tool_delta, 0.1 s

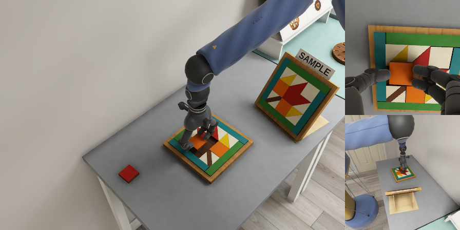R 34 998 765, -1 100 1, 73 0 68, 44, tips 0 -36 160, 15 30 160, -15 30 160. Base. Camera 1045, -4 74 67, 100 6 0

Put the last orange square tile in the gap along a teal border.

R484488506500500499485t500503498i500497499m500497499 B500500500
